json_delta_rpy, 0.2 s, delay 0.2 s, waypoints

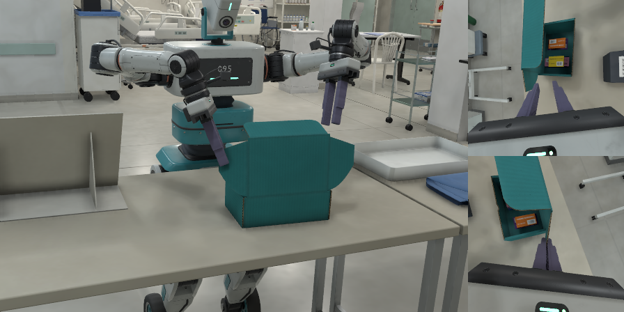R 626 -179 179, 25 33 -91, 89 -45 8, 2. L 585 152 253, 30 -27 -91, -95 -11 -28, 35. Base. Camera 1892 -666 607, -89 36 -29, 37 93 3

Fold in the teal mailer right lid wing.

{"right": {"position": {"x": 0.3, "y": 0.4, "z": 0.7}, "rotation": {"roll": 0.3, "pitch": 0.0, "yaw": -0.1}, "grip": 0.00}, "left": {"position": {"x": 54.1, "y": 31.5, "z": -19.3}, "rotation": {"roll": -5.3, "pitch": 9.1, "yaw": -1.5}}, "base": {"forward": -0.1, "left": 0.0, "turn_left": 0.0}}
